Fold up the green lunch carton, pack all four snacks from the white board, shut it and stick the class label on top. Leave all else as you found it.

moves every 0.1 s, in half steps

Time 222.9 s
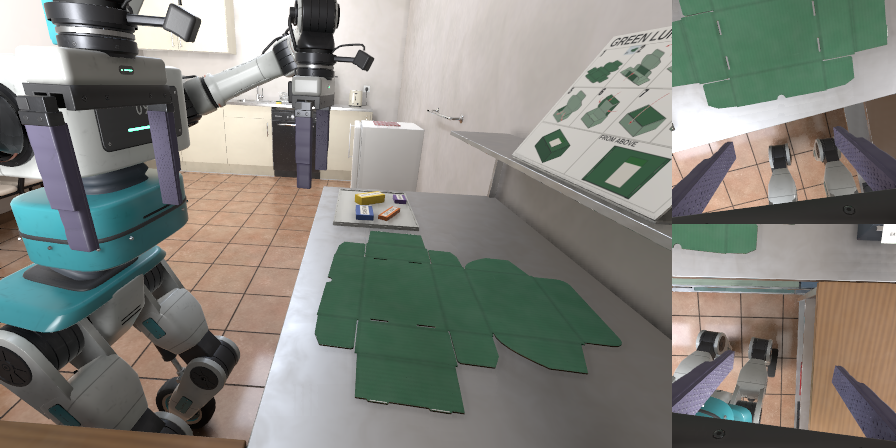C523 R442537344500600500483500402128e386463293 L490539410500600500483500402128e472483482

hold
E510500
E535501
E563503
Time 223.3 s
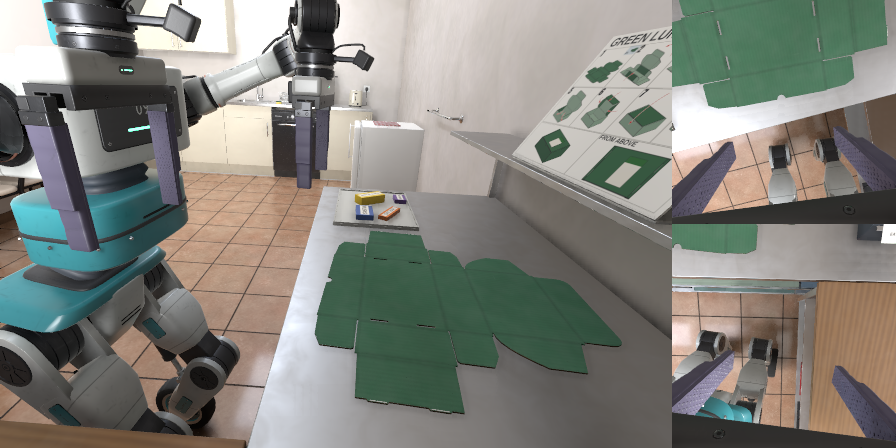C523 R442537344500600500483500402128e386463293 L490539410500600500483500402128e472483482

E579503
E573503
E548502
hold
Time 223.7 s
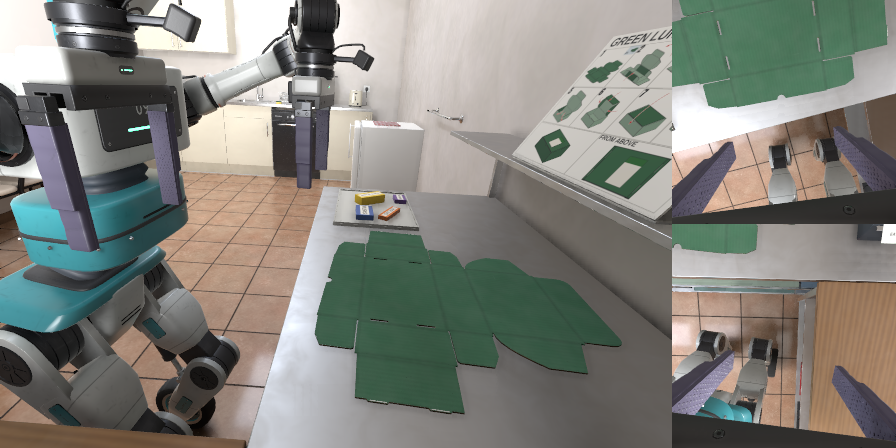C523 R442537344500600500483500402128e386463293 L490539410500600500483500402128e472483482

hold
hold
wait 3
R500498500 L500498500
R500488500e500488500 L500488500e500488500
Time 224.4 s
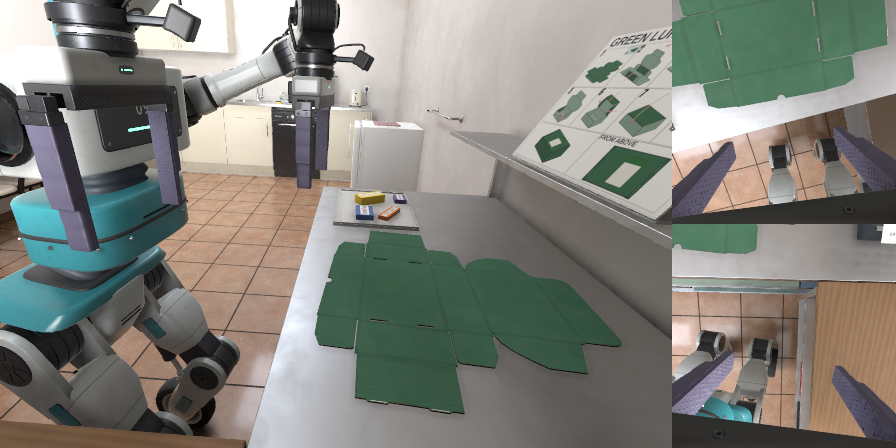C523 R442537344500600500483500402128e386463293 L490539410500600500483500402128e472483482

R500472500e500472500 L500472500e500472500
R500460500e500460500 L500460500e500460500
R500456500e500458500 L500456500e500458500
R500460500e500458500 L500460500e500460500
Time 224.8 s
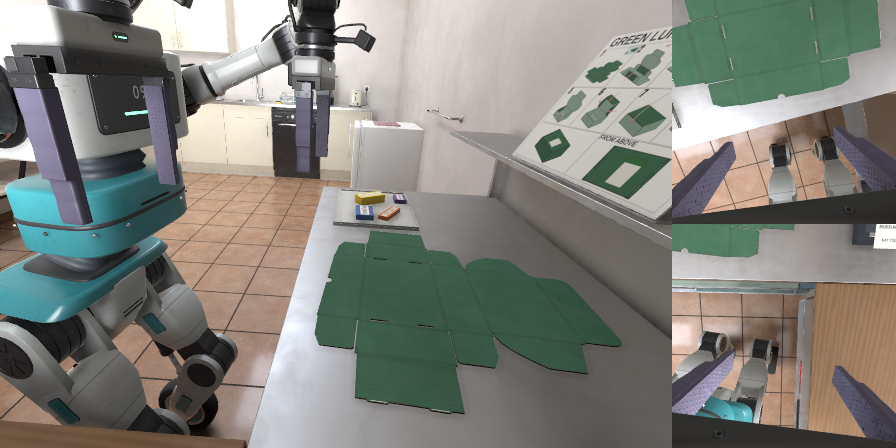C523 R442529344500600500483500402128e386455293 L490531410500600500483500402128e472475482

R500474500e502468500 L500474500e500470500
hold
hold
hold
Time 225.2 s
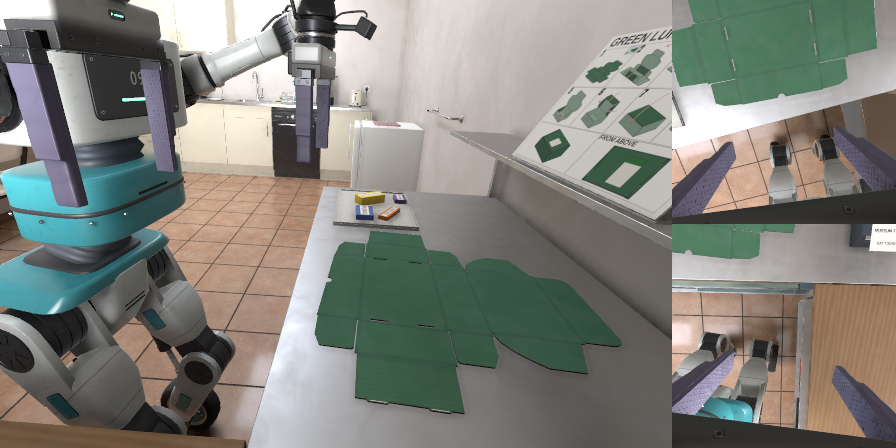C523 R442526344500600500483500402128e386451293 L490528410500600500483500402128e472471482

hold
hold
hold
L498500498498498502500
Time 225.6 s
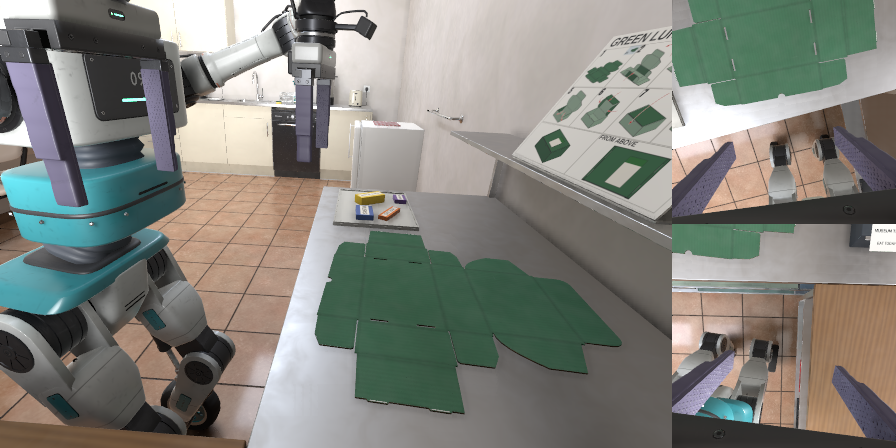C523 R442525344500600500483500402128e386451293 L490528409500600500483500401128e472471482

L491500493496496504500
L483502485492494507500e500500504
L476504476487490511500e499500508
L468504470483484517500e499502512
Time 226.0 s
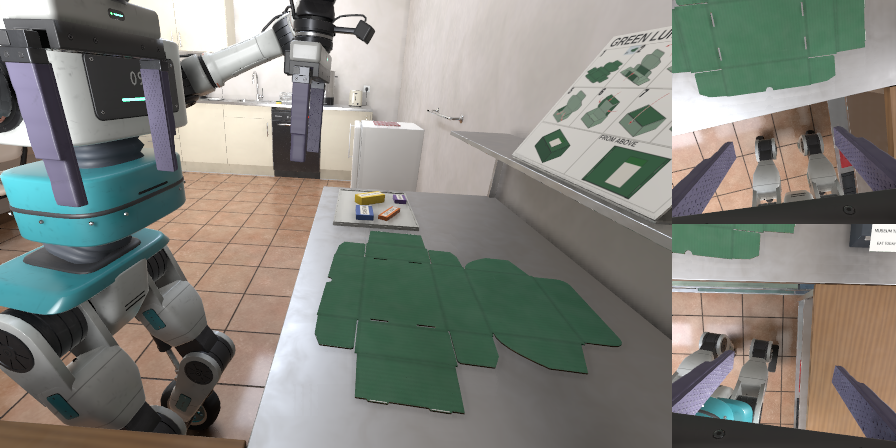C523 R442526344500600500483500402128e386451293 L485528405493599492490491401128e472471483

L461500463480480523500e499504512
L455494455478474528500e499504514
L450488449476470532500e499506518
L446480443472466538500e497506520
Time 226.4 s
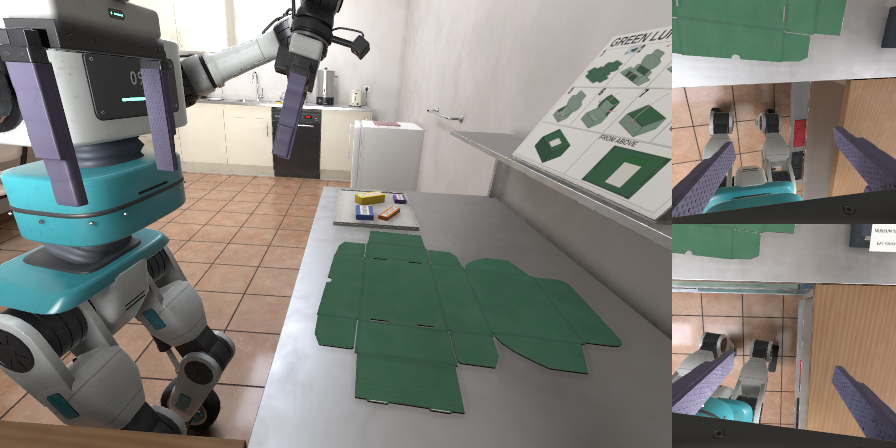C523 R442525344500600500483500402128e386451293 L475527395475593472514475404128e472472486

L448468439471460544500e498508524
L452452435471454550500e498508524
L459440433474450558500e498510524
L471428434474444566500e496512526
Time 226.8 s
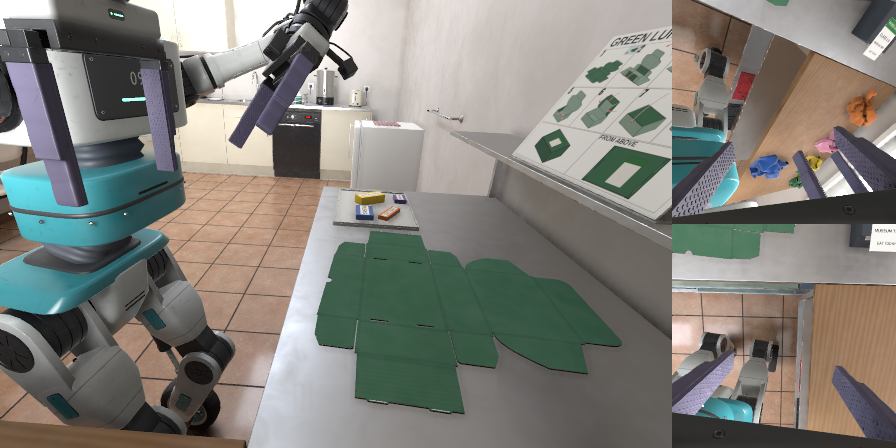C523 R442526344500600500483500402128e386451293 L465515380458570442558472424128e472473490

L488416435475440572500e494512532
L510408441477438580500e494512530
L535404450480436588500e494514530
L561408460480434594500e492512533
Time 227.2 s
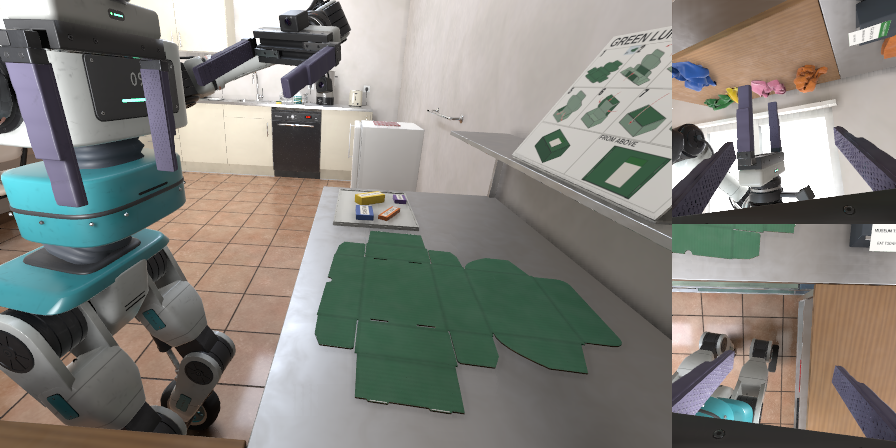C523 R442525344500600500483500402128e386452293 L469495368462532413592513464128e470475497

L588418472483432599500e492514535
L614438490485430605500e492520535
R500500500 L631462509485432609500e490518535
L642492529486432613500e488516533
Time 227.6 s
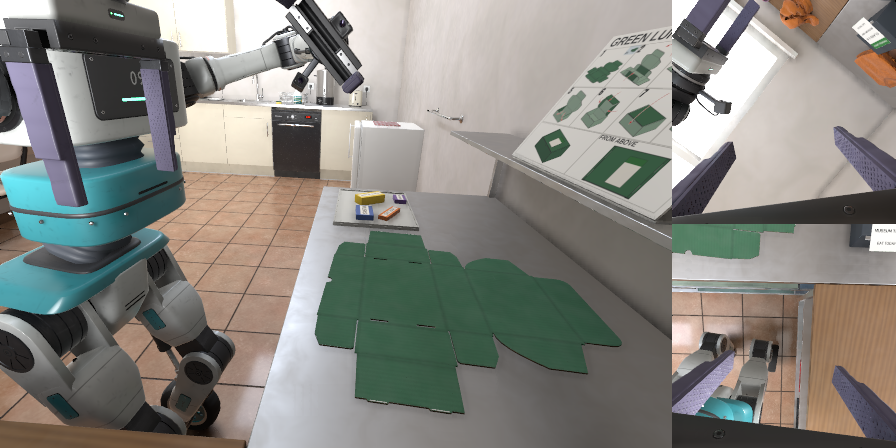C523 R442525344500600500483500402128e386451293 L495484367499504400560580503128e468478504

L646524548488432617500
L641558567488432617500
L624590582488430617500
L601622597490430617500
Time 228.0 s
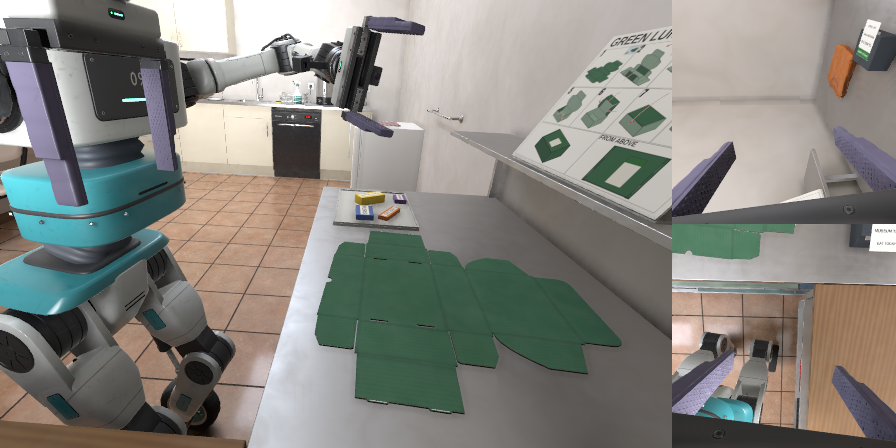C523 R442525344500600500483500402128e386451293 L524500383543516411470595503128e465481511

L569642608492430617500
L534652612494430613500
L500650612497430606500
L471640610503432598500
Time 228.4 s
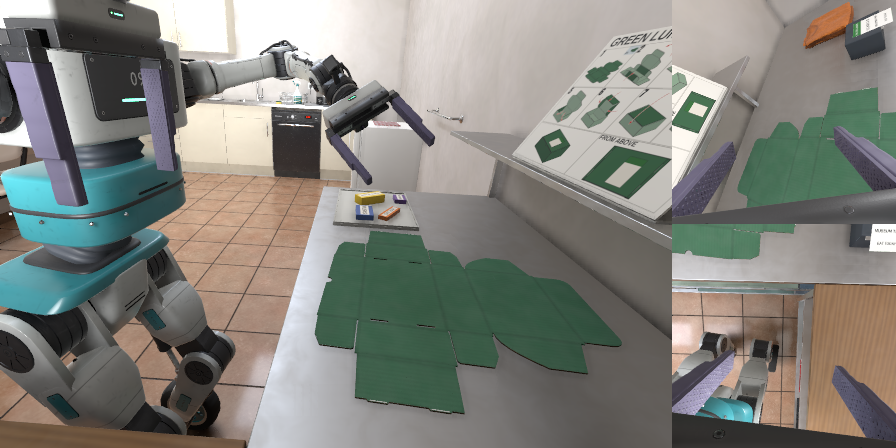C523 R442525344500600500483500402128e386451293 L529532408554557438416542466128e462485517

L451622604506436588500
L436600594509440578500
L430578587513442567500
L429558577514446557500e496506506
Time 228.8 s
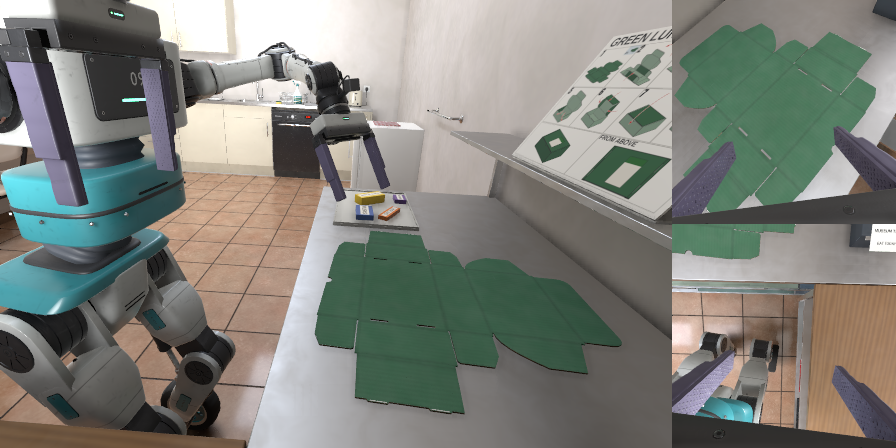C523 R442525344500600500483500402128e386451293 L515553429535586464429499429128e459486520

L431542571515452549500e498510506
L436530566517456543500e500504502
L442516560518462535500
L447510554518466529500e500502500
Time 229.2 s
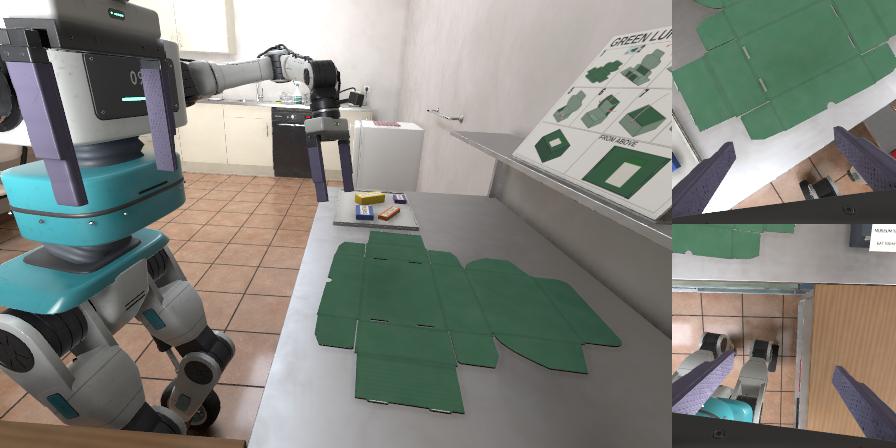C523 R442525344500600500483500402128e386451293 L501559443516597483458491410128e458487522

L455504547518470525500e502506500
L463500541515474521500e502506500
L468498534513480515500
L474496528513484511500
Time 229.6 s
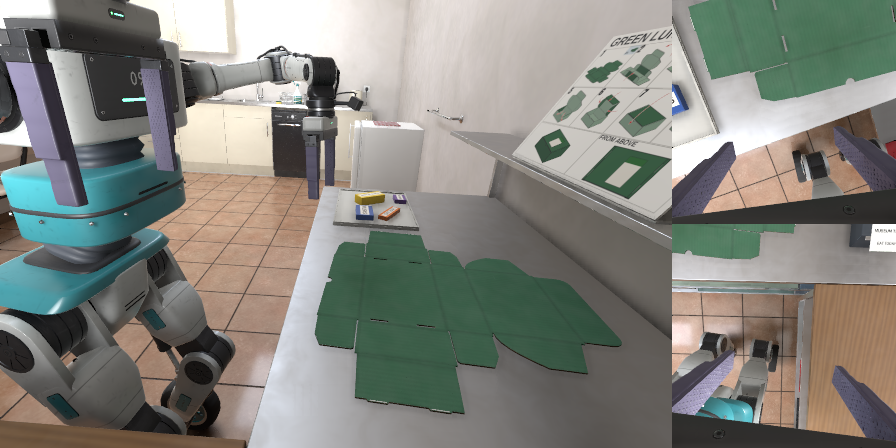C523 R442525344500600500483500402128e386451293 L492559452504600496477497403128e458488523

L481496521511488509500
L489498513506492506500
L494500506502496504500
L496500502
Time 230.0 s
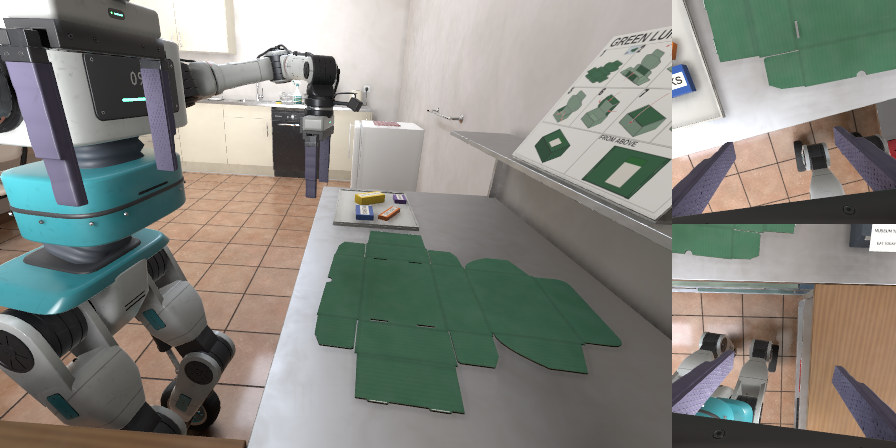C523 R442525344500600500483500402128e386451293 L490559454500600500482500402128e458487522

L500500500500500500500
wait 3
R500500502502502500500
R498502506506506500500
R499502510510512501500
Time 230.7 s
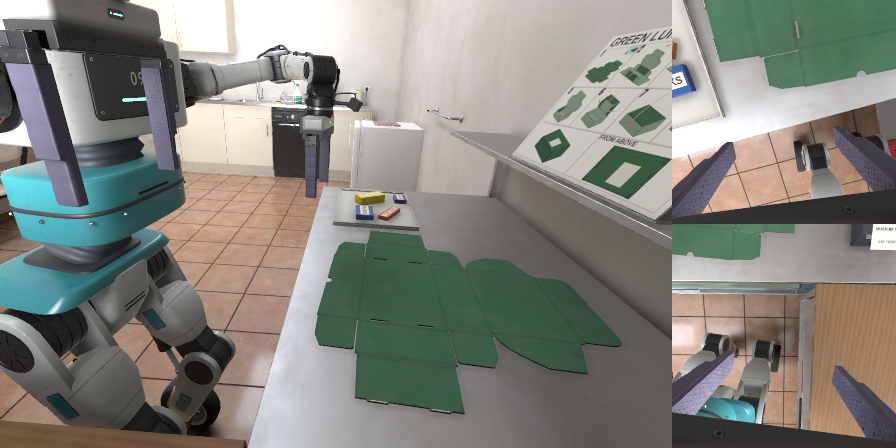C523 R442525344500600501481501402128e386452293 L490559454500600500482500402128e458487522

R501502514514518501500e490504495
R501502520520524503500e483506493
R502500524524530502500e481512489
R506496528530536504500e479518487
